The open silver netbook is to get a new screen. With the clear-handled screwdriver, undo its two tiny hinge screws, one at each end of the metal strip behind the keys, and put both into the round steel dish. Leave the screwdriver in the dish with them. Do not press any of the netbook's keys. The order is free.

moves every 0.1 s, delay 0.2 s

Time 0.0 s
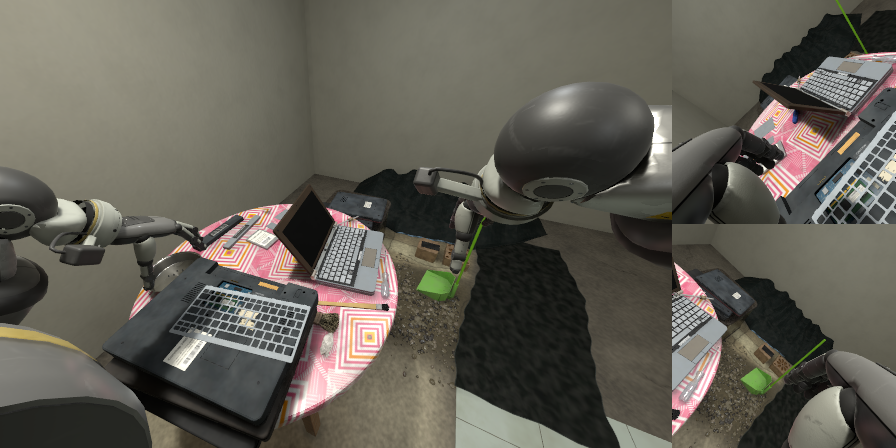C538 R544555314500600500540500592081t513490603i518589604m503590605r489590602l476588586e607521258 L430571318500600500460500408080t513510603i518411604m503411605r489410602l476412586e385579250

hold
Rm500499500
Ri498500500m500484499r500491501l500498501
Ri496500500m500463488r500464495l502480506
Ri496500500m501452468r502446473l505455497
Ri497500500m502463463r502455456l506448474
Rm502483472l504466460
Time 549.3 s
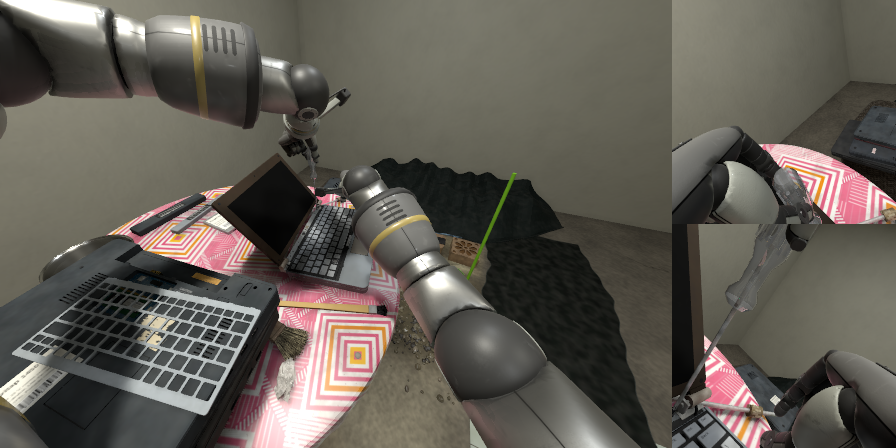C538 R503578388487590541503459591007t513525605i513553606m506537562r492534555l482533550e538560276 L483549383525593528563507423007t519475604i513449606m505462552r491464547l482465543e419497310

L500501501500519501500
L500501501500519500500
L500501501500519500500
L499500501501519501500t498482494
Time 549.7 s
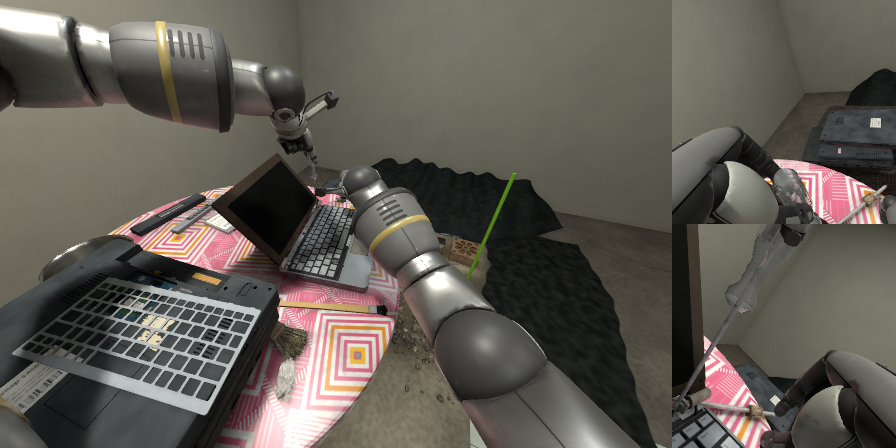C538 R503578388487590541503459591007t513525605i513553606m506537562r492534555l482533550e538560276 L483549383531593521538508408007t518475604i513450605m505462552r491464547l482465543e412500307

L499500501501519501500
L500501501500519500500
L500501502500519500500
L500501502500519501500
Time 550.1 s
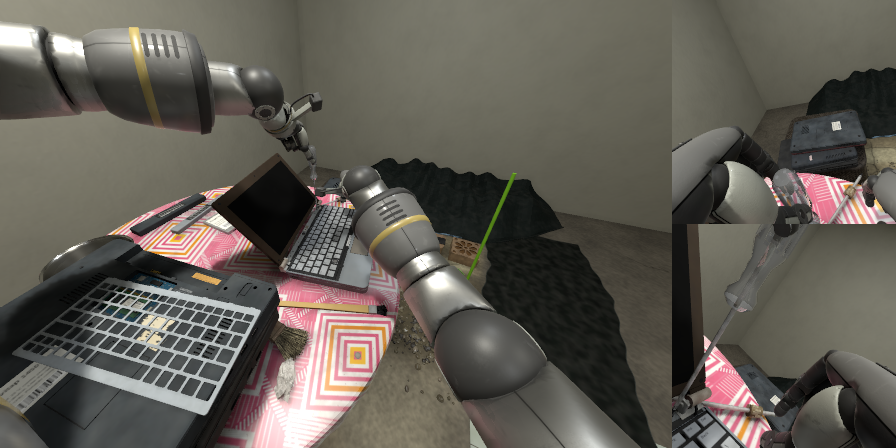C538 R503578388487590541503459591007t513525605i513553606m506537562r492534555l482533550e538560276 L483549383535593512509510401007t516475605i513449605m505462552r491464547l482465543e407502305

L500501501500519501500
L500501501501519501500
L500502501501519501500t498482494
L500502501500519501500
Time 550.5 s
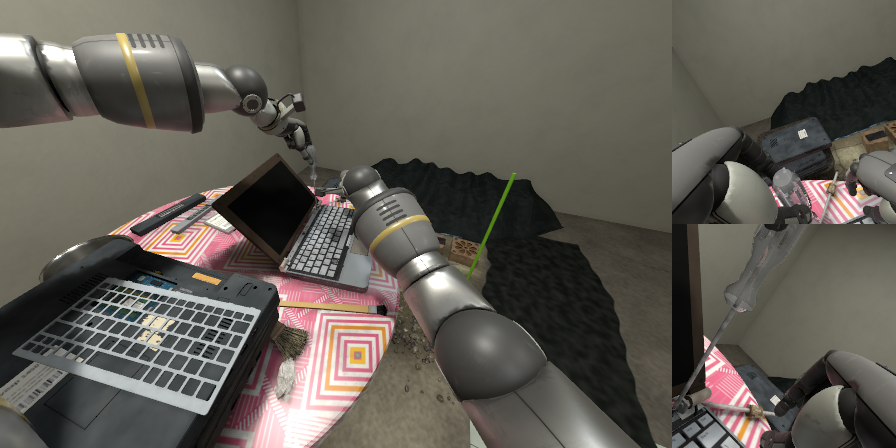C538 R503578388487590541503459591007t513525605i513553606m506537562r492534555l482533550e538560276 L483549383536593502480510402007t516475605i513449605m505462552r491464547l482465543e405505305

L501501501500519501500
L501502501501520501500
L501501501501520501500
L500501501500519501500
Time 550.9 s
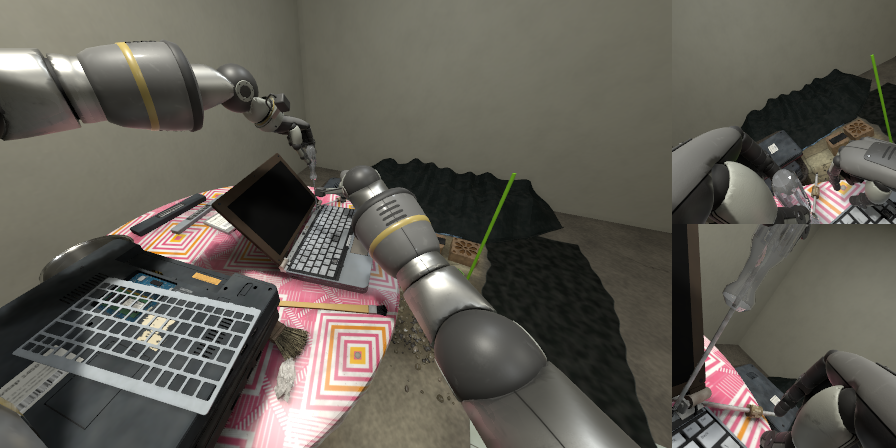C538 R503578388487590541503459591007t513525605i513553606m506537562r492534555l482533550e538560276 L483549383534594493453510412007t515475604i513449605m505462552r491464547l482465543e406509307

L501501500500519501500
L501501500501520502500
L501501501501520502500
L501501501501519501500
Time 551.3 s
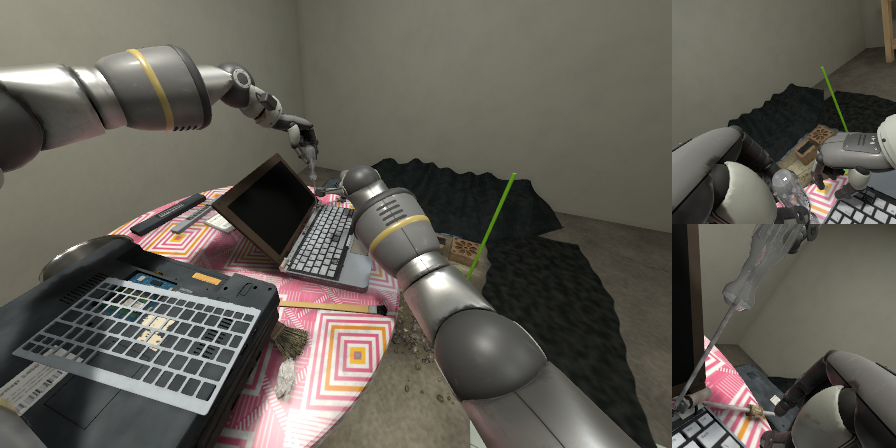C538 R503578388487590541503459591007t513525605i513553606m506537562r492534555l482533550e538560276 L483549383530594484429510430007t514475604i513449605m505462552r491464547l482465543e411513311

L501501500501519501500
L501501500500519501500
L501501501500519501500
L501501501501519501500t499482494
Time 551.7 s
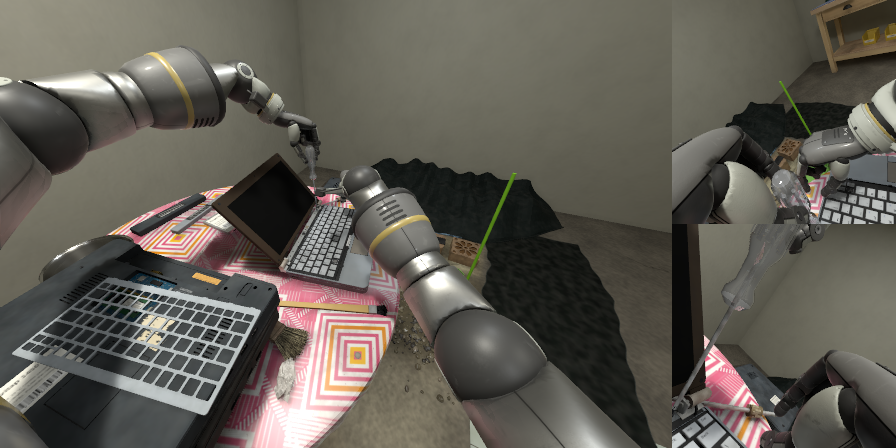C538 R503578388487590541503459591007t513525605i513553606m506537562r492534555l482533550e538560276 L484549383522595478412510454007t514475604i513449605m505462552r491464547l482465543e420515315

L501501500501519501500
L501501500501518501500
L501501500500511501500
hold
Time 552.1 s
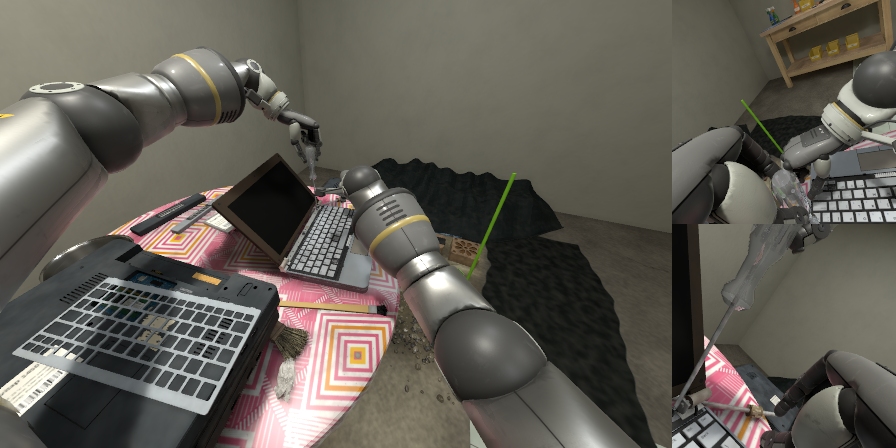C538 R503578388487590541503459591007t513525605i513553606m506537562r492534555l482533550e538560276 L484549383514595473402509482007t513475604i513449605m505462552r491464547l482465543e435517320

hold
hold
hold
L500502501
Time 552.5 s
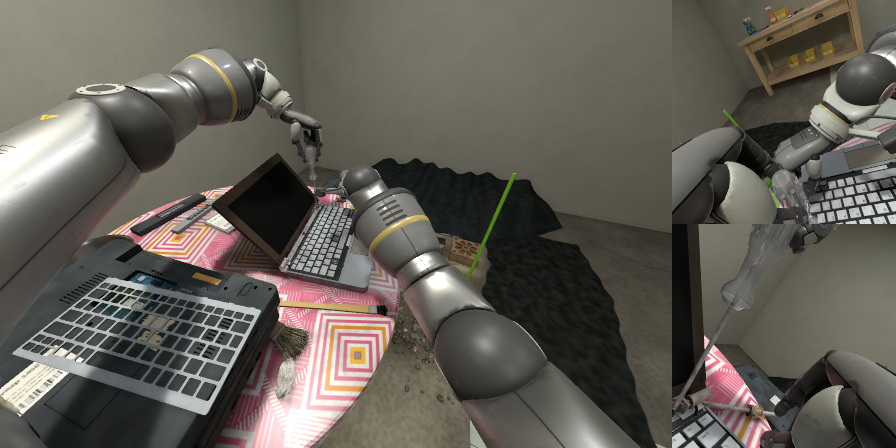C538 R503578388487590541503459591007t513525605i513553606m506537562r492534555l482533550e538560276 L484549383512595472401509488007t513475604i513449605m505462552r491464547l482465543e438517320

L501503501501499500500
L501503500500492500500
L499503500500485500500
L498504500500482499500
L499504501499481499500
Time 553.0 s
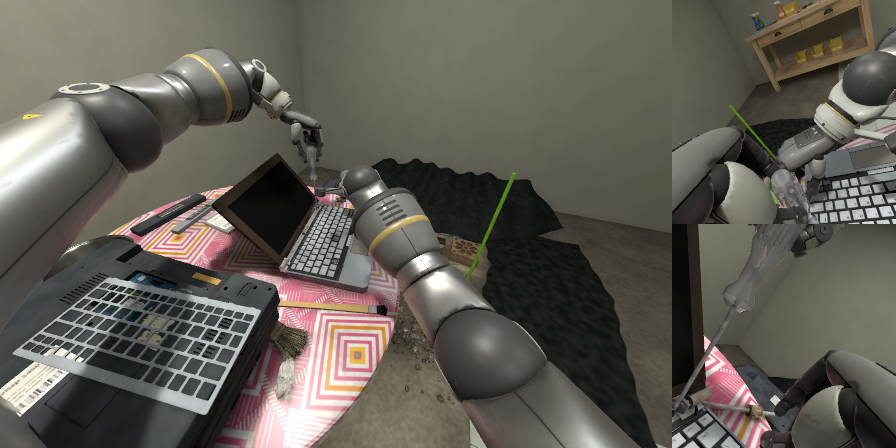C538 R503578388487590541503459591007t513525605i513553606m506537562r492534555l482533550e538560276 L484549383515596474403509477007t513475604i513449605m505462552r491464547l482465543e430516319

L499504501499480499500
L498505500499480499500i504518493
L498505499499481499500
L499505500499481499500
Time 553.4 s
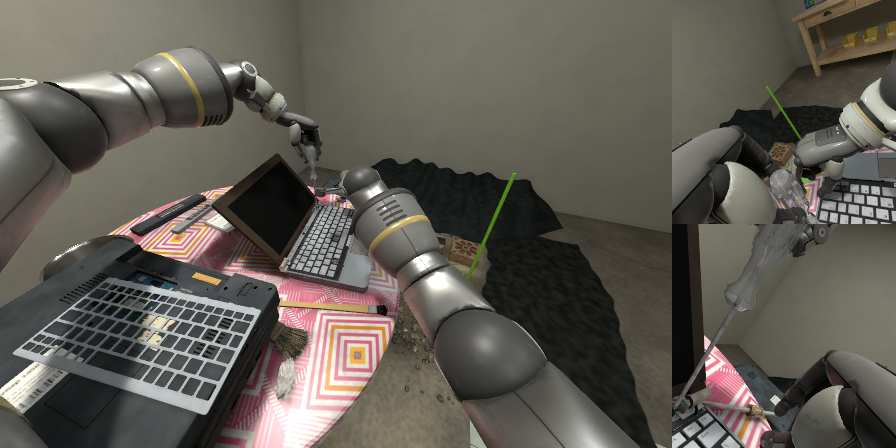C538 R503578388487590541503459591007t513525605i513553606m506537562r492534555l482533550e538560277 L484549383523595479414510450007t511475604i513449605m505462552r491464547l482465543e418515314

L499504500500481499500
L499504499500481499500t505484495
L500504499499481499500
L500504500499481499500t508485495i497519492
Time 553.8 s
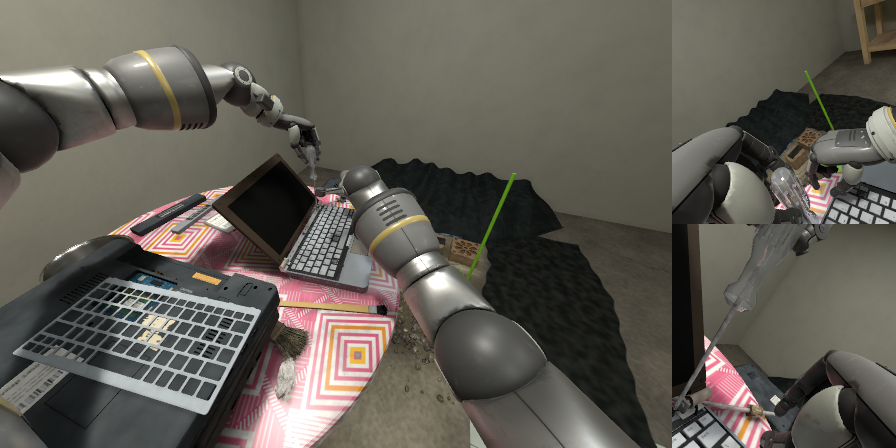C538 R503578388487590541503459591007t513525605i513553606m506537562r492534555l482533550e538560277 L483549383529595486432511428005t509473603i520449606m505462552r491464547l482465543e410512310

L499504500499481499500
L499504499499481499500t509485495
L500505499500481499500
L500504499500481499500t510484495
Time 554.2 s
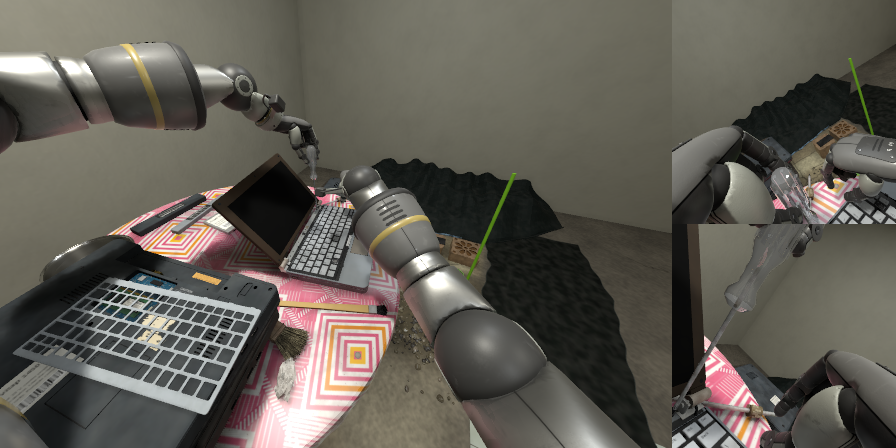C538 R503578388487590541503459591007t513525605i513553606m506537562r492534555l482533550e538560277 L483549383534594494455510411005t510473603i519449606m505462552r491464547l482465543e406507306

L500504499499481499500
L500504499499481499500
L500505499499480499500t510484494i497520491
L500505500499480499500
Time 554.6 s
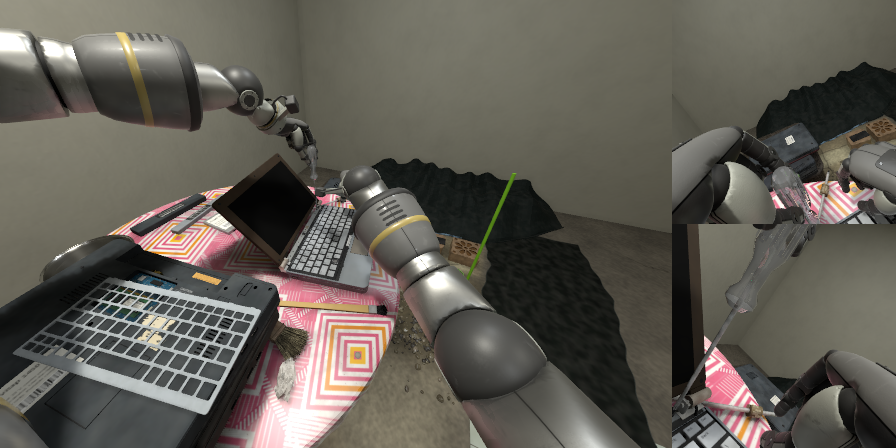C538 R503578388487590541503459591007t513525605i513553606m506537562r492534555l482533550e538560276 L483549383535593503481510402006t511473603i519448606m505462552r491464547l482465543e407501305

L500504500499481499500
L500505499499481499500t511483494i501518492
L500505499499480499500
L500505499499480499500i501517494
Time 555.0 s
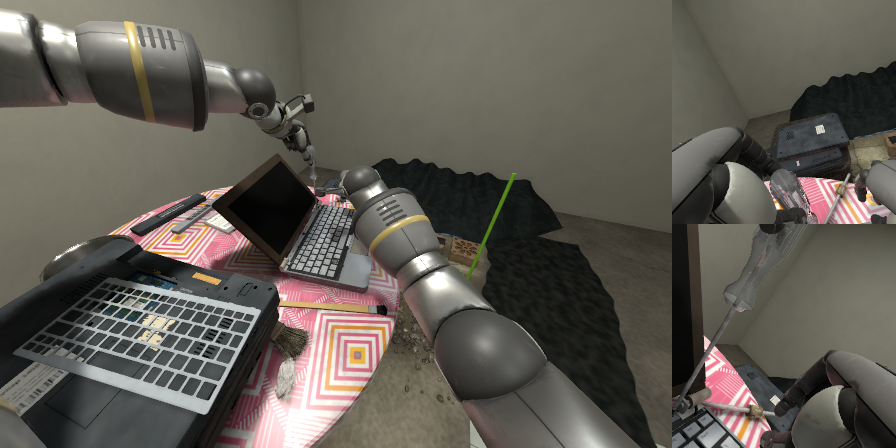C538 R503578388487590541503459591007t513525605i513553606m506537562r492534555l482533550e538560276 L483549383535593512510510401007t513475604i514449605m505462552r491464547l482465543e410497305

L500505499499480499500
L500504499499480500500t507481494i503516495
L501505499499481500500
L501505499499481499500
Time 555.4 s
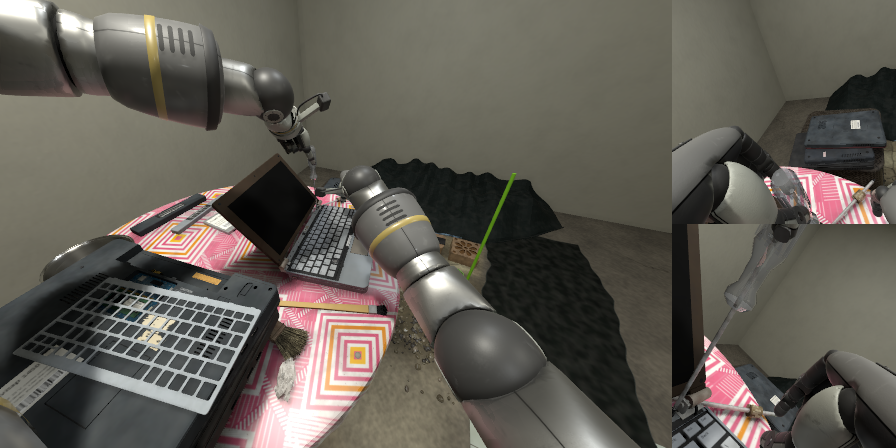C538 R503578388487590541503459591007t513525605i513553606m506537562r492534555l482533550e538560277 L483549383531593522538509408007t515476604i513449606m505462552r491464547l482465543e415494307

L500505499499480499500t506482494i502518493
L501506500499480499500
L501505499498480499500
L501505499498480499500
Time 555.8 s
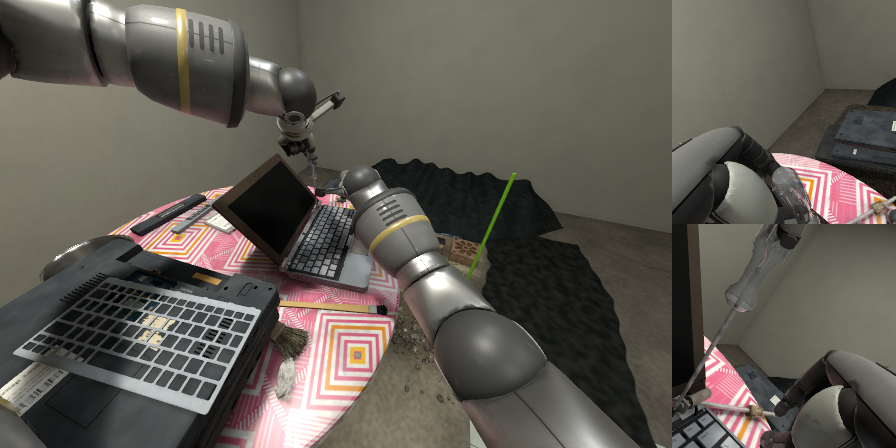C538 R503578388487590541503459591007t513525605i513553606m506537562r492534555l482533550e538560277 L483549383525592530563508422007t515475604i513449606m505462552r491464547l482465543e423492309

L501506500499481499500
L501505500499481499500
L501504499499481499500t499482494i503516494
L502505499499481499500t497482494
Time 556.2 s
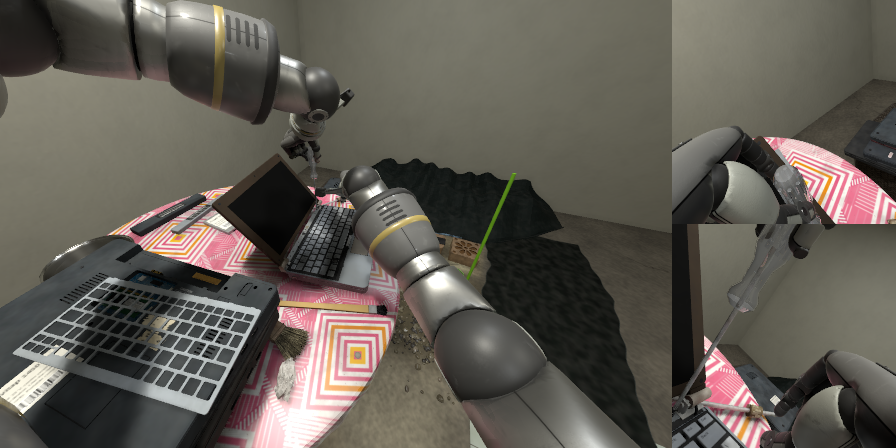C538 R503578388487590541503459591007t513525605i513553606m506537562r492534555l482533550e538560276 L483550383518592535582506443007t521475604i513450605m505462552r491464547l482465543e432490311

L502505499499481499500
L502505500498481499500t496482494
L502505500498481499500
L501505500499482499500
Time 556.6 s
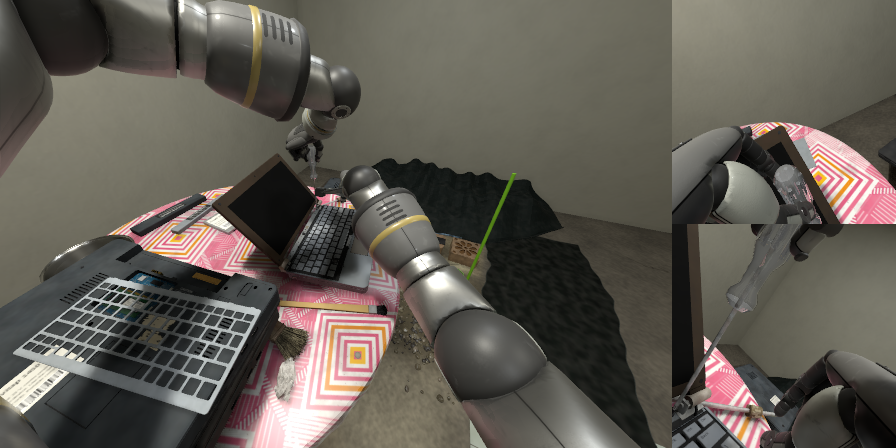C538 R503578388487590541503459591007t513525605i513553606m506537562r492534555l482533550e538560277 L483550383508592537595504469007t520475604i514450605m505462552r491464547l482465543e440493314

L500505500499489499500
Lt496483494i502517493
L500505501500499500500
hold
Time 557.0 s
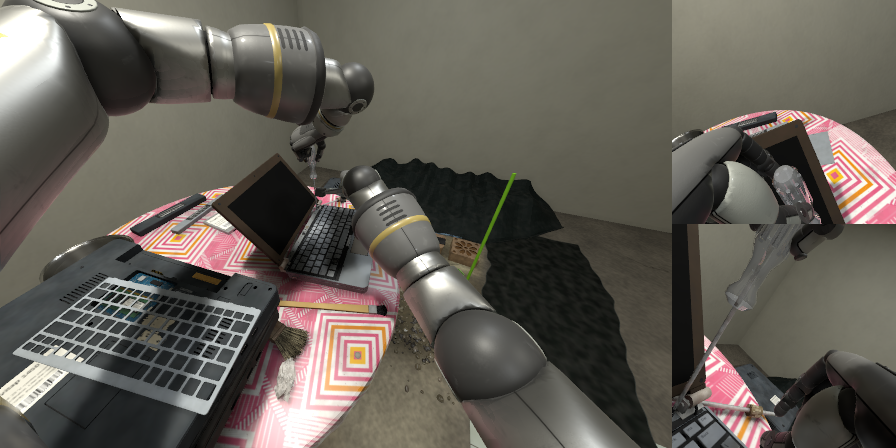C538 R503578388487590541503459591007t513525605i513553606m506537562r492534555l482533550e538560277 L483550382503593538599503485007t518475604i513450605m505462552r491464547l482465543e442500317

hold
Lt497480493i503518493
Lt498479493i504519492
L499506500499502500500t498479493
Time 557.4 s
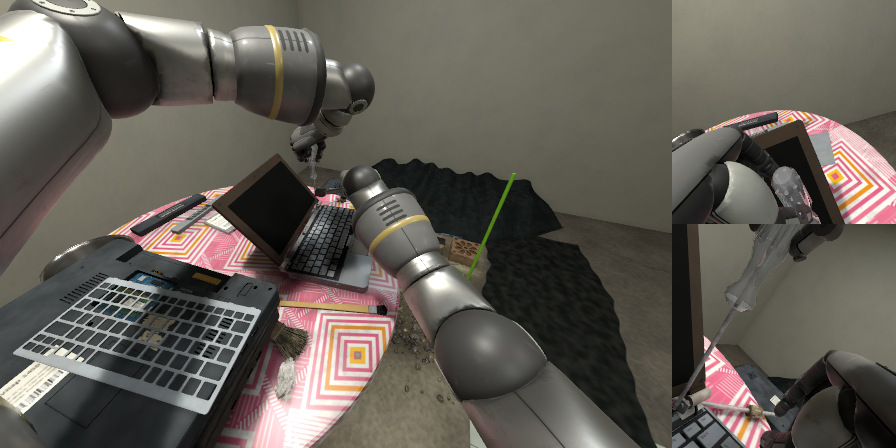C538 R503578388487590541503459591007t513525605i513553606m506537562r492534555l482533550e538560277 L483550383503592538599503486007t517476604i513450605m505462552r491464547l482465543e442500317

L499506501499508500500t498479493
L499505501499515500500
L499505501500518501500
L499506501500519501500t497479493i504520492
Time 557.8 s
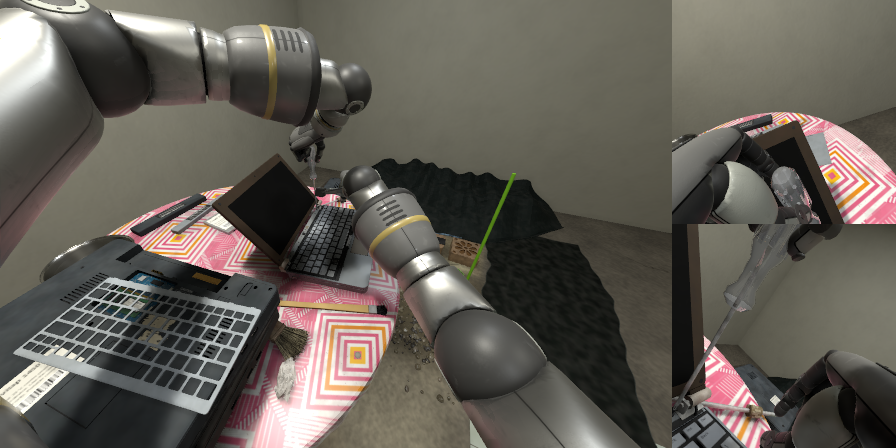C538 R503578388487590541503459591007t513525605i513553606m506537562r492534555l482533550e538560277 L483550382507593537597503474007t516476604i513450605m505462552r491464547l482465543e438500316

L499505501500519501500
L499505501500519501500
L499506501500519501500
L499506501500520501500
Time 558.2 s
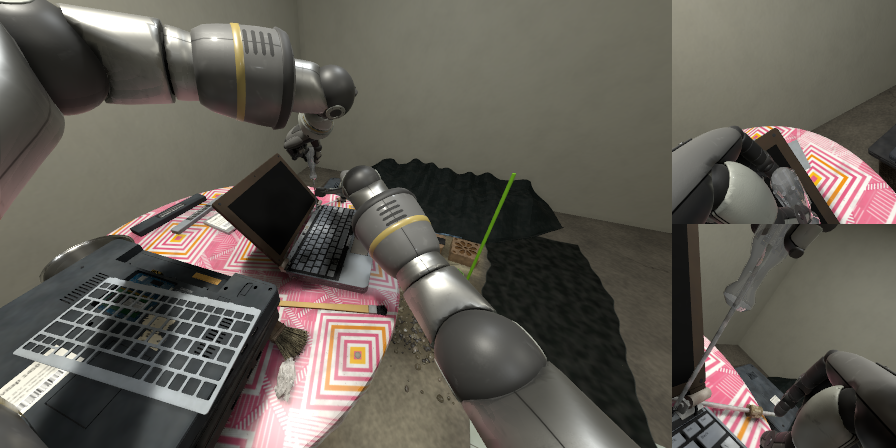C538 R503578388487590541503459591007t513525605i513553606m506537562r492534555l482533550e538560277 L483550383516592535586505448007t515475604i513449605m505462552r491464547l482465543e430499314

L499506501500519501500
L500505502500519501500
L500505502500519501500t497480493i504521491
L499506501500519500500
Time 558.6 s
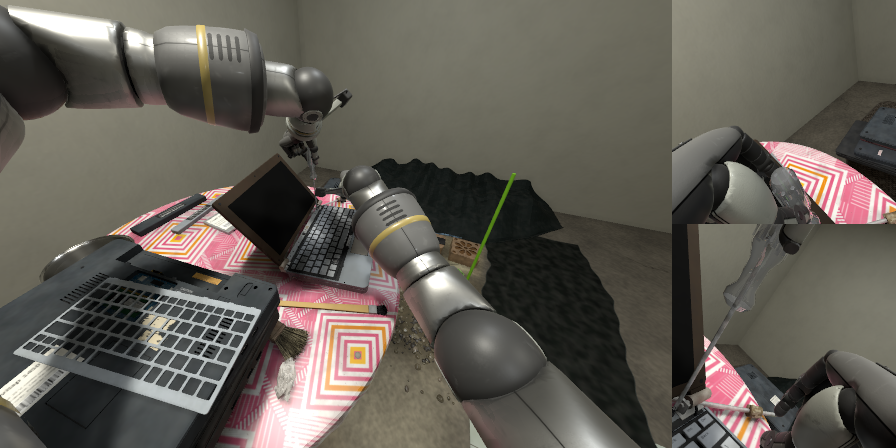C538 R503578388487590541503459591007t513525605i513553606m506537562r492534555l482533550e538560277 L483549383524592530567507426007t515475604i513449605m505462552r491464547l482465543e421500312

L499505500499519500500
L500505501500519501500
L500506502500519501500
L499506501500519501500
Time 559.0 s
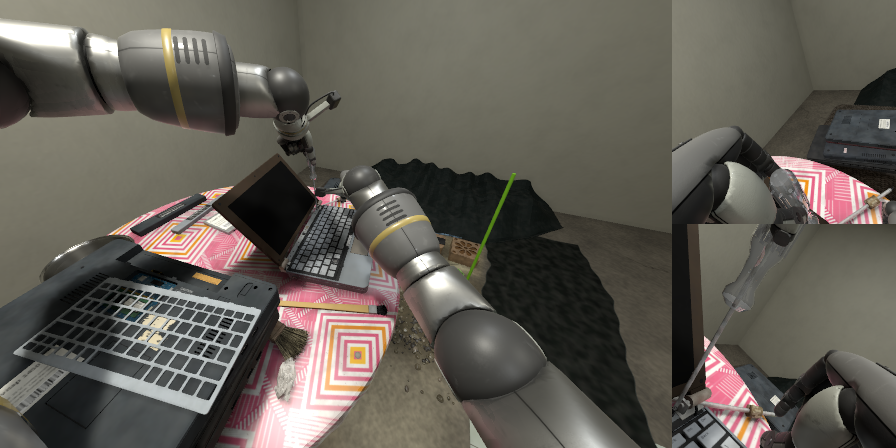C538 R503578388487590541503459591007t513525605i513553606m506537562r492534555l482533550e538560277 L483549383530592523544508410007t512475604i513449605m505462552r491464547l482465543e413502309

L499505501500519501500
L500505501500520501500
L500505502500519501500
L500505501500519501500
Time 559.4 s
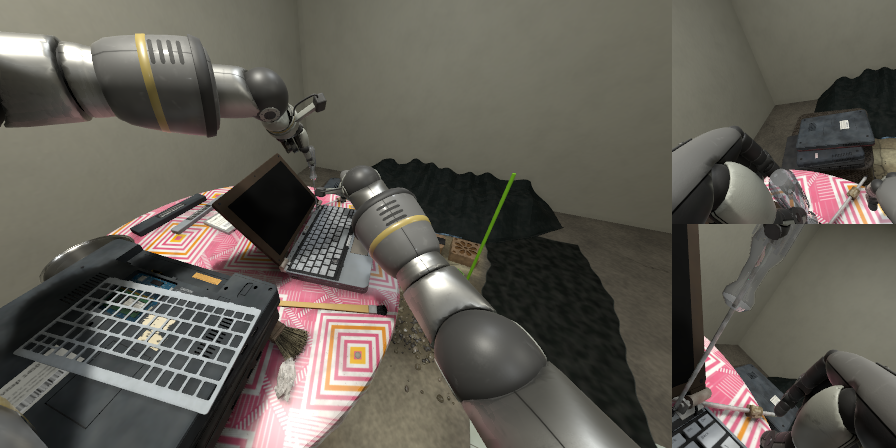C538 R503578388487590541503459591007t513525605i513553606m506537562r492534555l482533550e538560277 L483549383534593514516509402007t512475604i513449605m505462552r491464547l482465543e408504306

L500505501500519501500
L500505501501519501500
L500505502501519501500t502480493
L500505502500519501500
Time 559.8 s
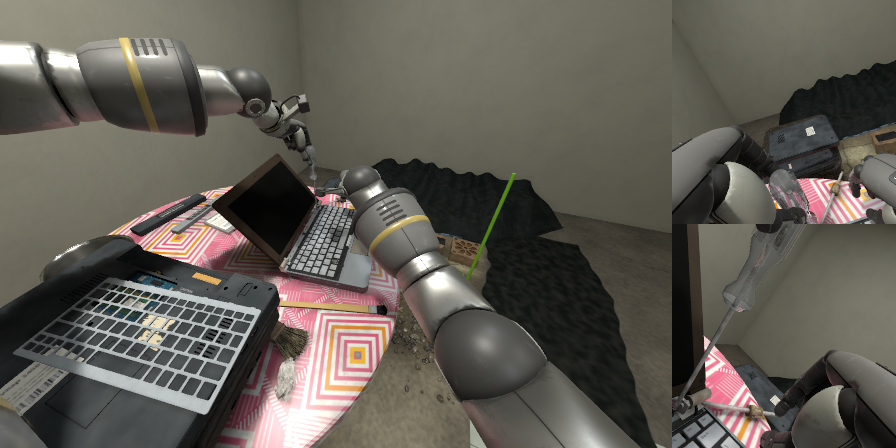C538 R503578388487590541503459591007t513525605i513553606m506537562r492534555l482533550e538560277 L483549383536593505487510401007t512475604i513449605m505462552r491464547l482465543e405506305

L500506501500519501500
L500505501500519501500
L500505501500519501500
L501505501500519501500
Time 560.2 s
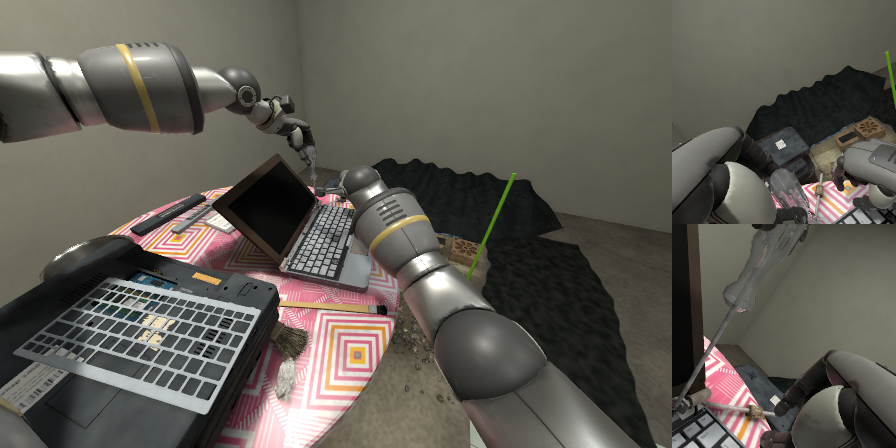C538 R503578388487590541503459591007t513525605i513553606m506537562r492534555l482533550e538560277 L483549383534594496460510409007t513475604i513449605m505462552r491464547l482465543e405509306

L500506501500519501500
L500506501500519501500
L501505501500519501500
L501505501501519501500
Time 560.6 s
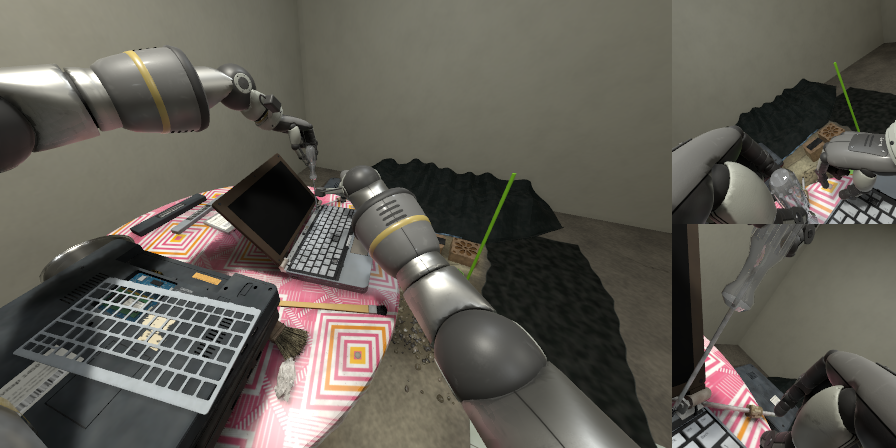C538 R503578388487590541503459591007t513525605i513553606m506537562r492534555l482533550e538560277 L483549383531594487436510424007t513475604i513449605m505462552r491464547l482465543e409513309

L501506501501519501500
L501506501500519501500
L501505501500519501500
L501505501500519501500
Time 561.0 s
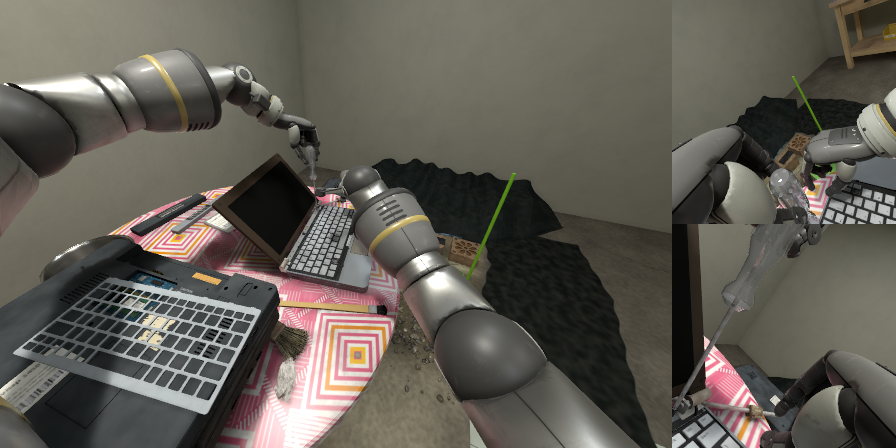C538 R503578388487590541503459591007t513525605i513553606m506537562r492534555l482533550e538560277 L484549383525595480417510446007t513475604i513449605m505462552r491464547l482465543e416516313

L501505500500519501500
L502505500501519501500
L501506501501519502500
L501506501500518502500
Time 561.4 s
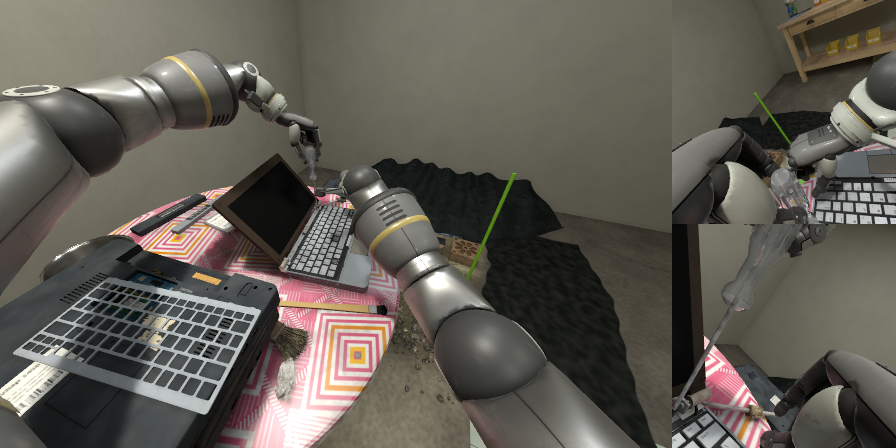C538 R503578388487590541503459591007t513525605i513553606m506537562r492534555l482533550e538560277 L484549383518595475405510472007t513475604i513449605m505462552r491464547l482465543e427517318

L501505500500511501500
hold
hold
R500501501
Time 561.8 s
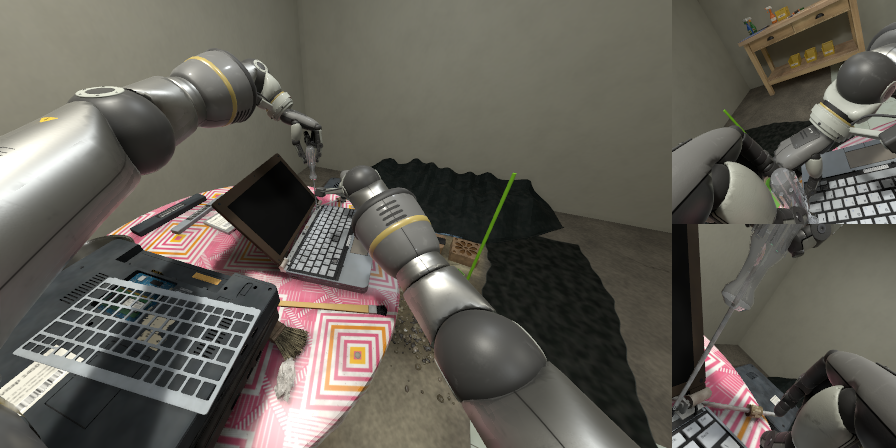C538 R503578388487590541503459591007t513525605i513553606m506537562r492534555l482533550e538560277 L484549383512596473401509488007t513475604i513449605m505462552r491464547l482465543e438518320

hold
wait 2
R500501500
L500505501499492500500
L499505501499485500500
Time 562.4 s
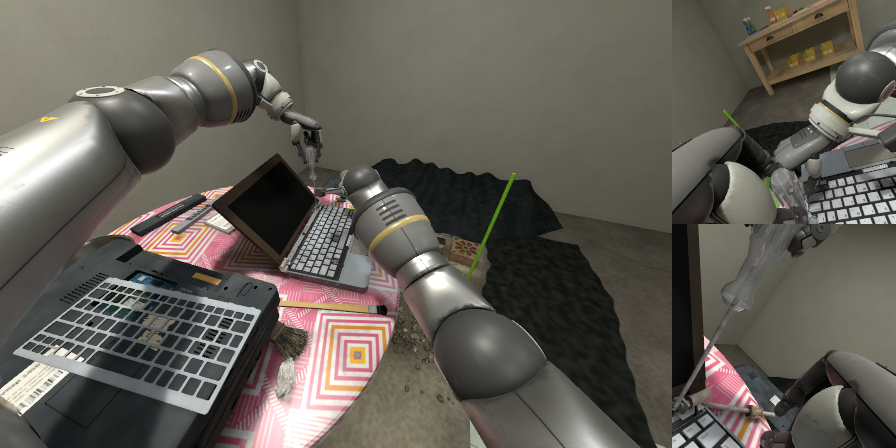C538 R503578388487590541503459591007t513525605i513553606m506537562r492534555l482533550e538560277 L484549383512596473401509488007t513475604i513449605m505462552r491464547l482465543e438517320

L497505501499482500500
L499505500499481499500
L499504500500481499500
L498504500500481499500
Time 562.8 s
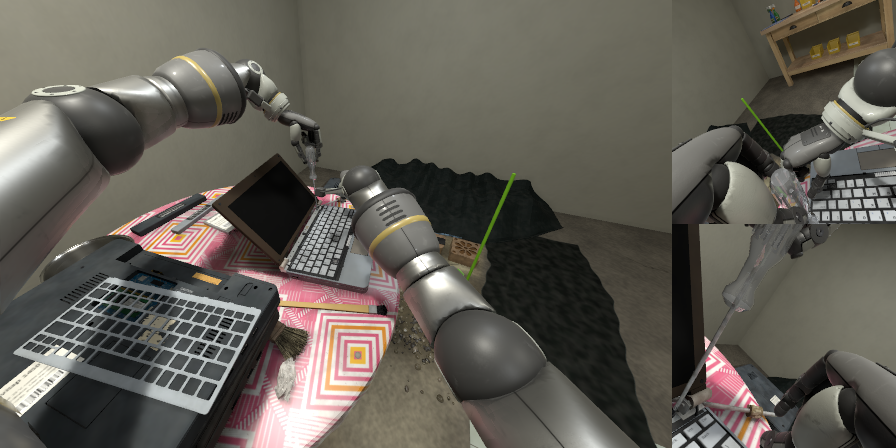C538 R503578388487590541503459591007t513525605i513553606m506537562r492534555l482533550e538560277 L484549383518595475406509467007t513475604i513449605m505462552r491464547l482465543e424517317

L499505500499481499500
L499505500499481499500
L499505500499481499500
L499505499499481499500
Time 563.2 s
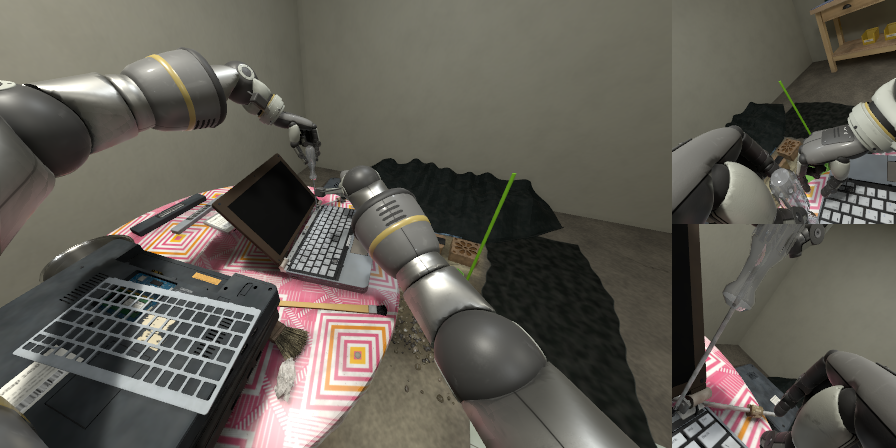C538 R503578388487590541503459591007t513525605i513553606m506537562r492534555l482533550e538560277 L484549383526595481419510442007t513475604i513449605m505462552r491464547l482465543e413515312

L499505499499481500500
L499504500499481500500
L499505500499481499500
L500505499499481499500
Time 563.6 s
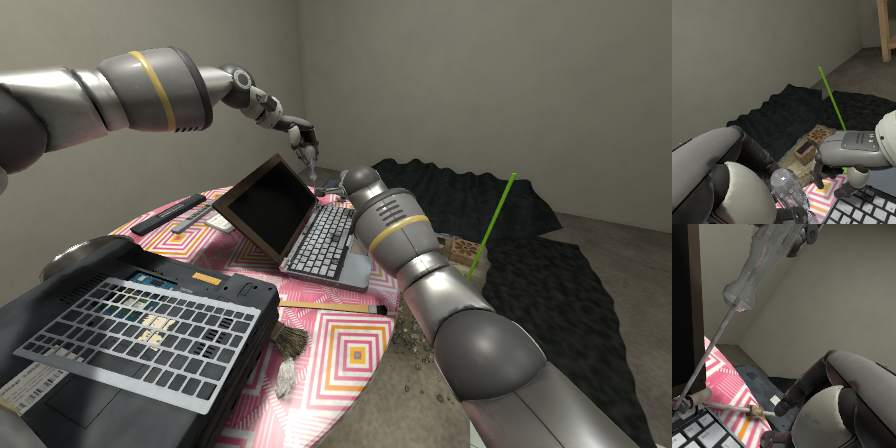C538 R503578388487590541503459591007t513525605i513553606m506537562r492534555l482533550e538560277 L483549383531594488439510421007t513475604i513449605m505462552r491464547l482465543e408511308

L500505499499481499500
L500505499500481499500
L499506499499481500500
L500506499499481500500
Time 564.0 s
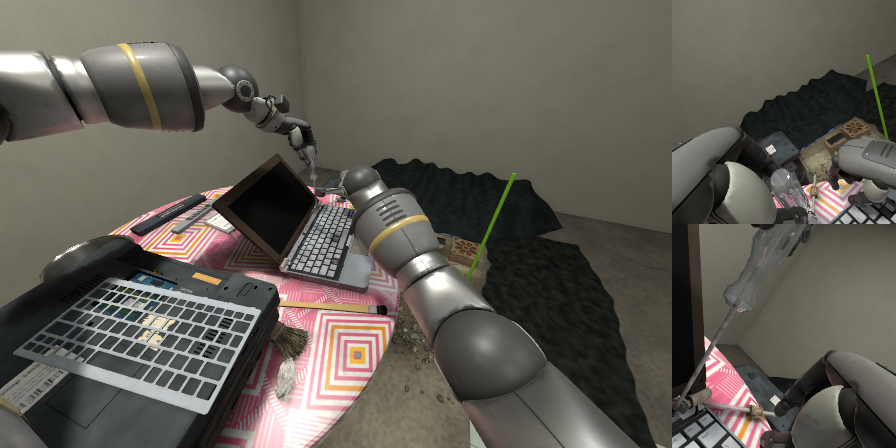C538 R503578388487590541503459591007t513525605i513553606m506537562r492534555l482533550e538560276 L483549383535594497464511407007t513475604i513449605m505462552r491464547l482465543e406506306

L500505499499481500500
L500505499499481499500
L500505499499481499500
L500505499499481500500
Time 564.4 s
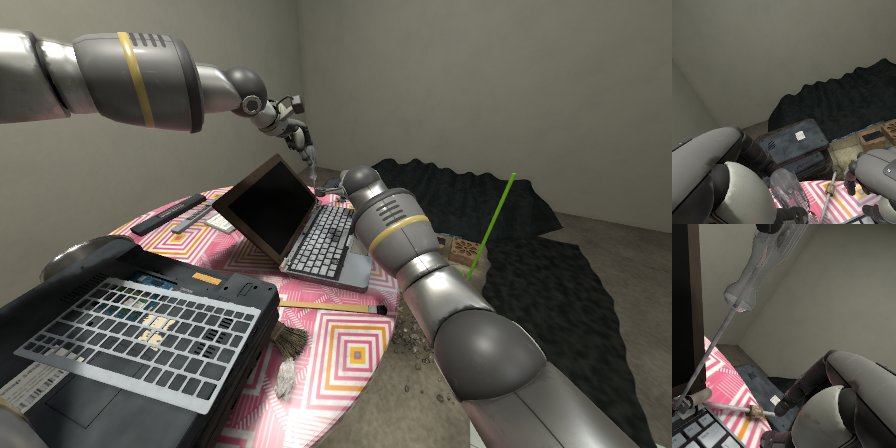C538 R503578388487590541503459591007t513525605i513553606m506537562r492534555l482533550e538560277 L483549383535593506492510401007t513475604i513449605m505462552r491464547l482465543e407501305

L500505499499481500500
L500505500499481499500
L500505499499481499500
L500505499499481499500
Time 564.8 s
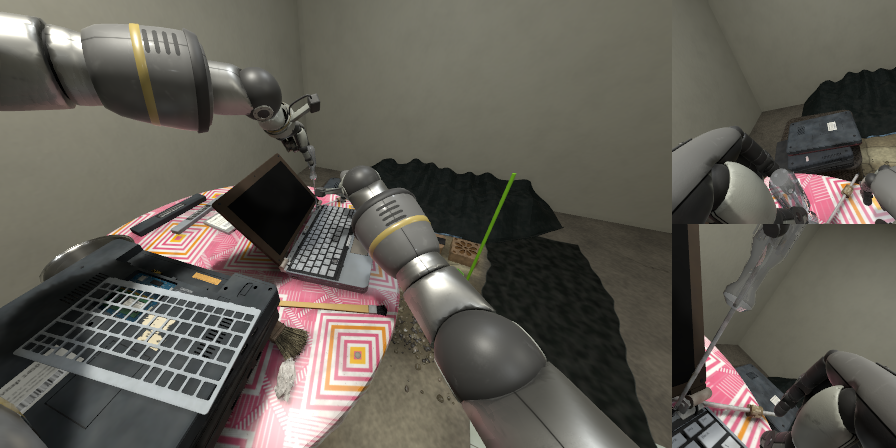C538 R503578388487590541503459591007t513525605i513553606m506537562r492534555l482533550e538560276 L483549383534593516520509402007t513475604i513449605m505462552r491464547l482465543e411498306

L501505499499481500500
L501505499499481500500
L500506500499481499500
L500506500499481499500
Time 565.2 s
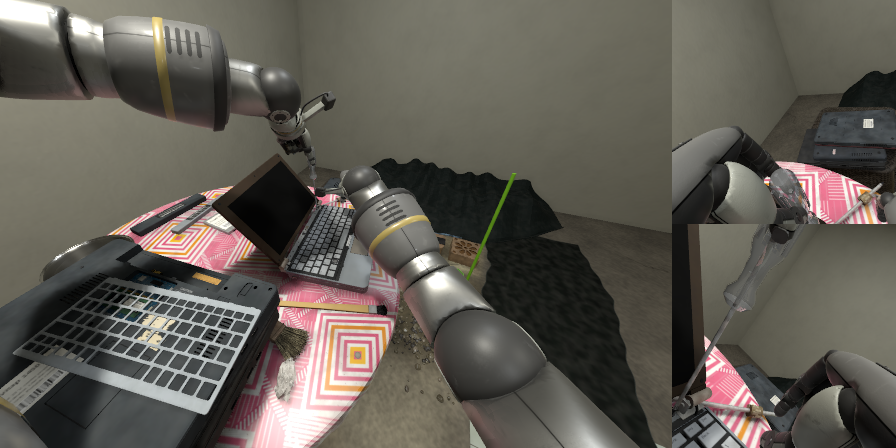C538 R503578388487590541503459591007t513525605i513553606m506537562r492534555l482533550e538560276 L483549383529593524547508412007t513475604i513449605m505462552r491464547l482465543e417495308

L501505499499482500500
L501506499499482500500
L500506500499481499500
L501505500499481499500
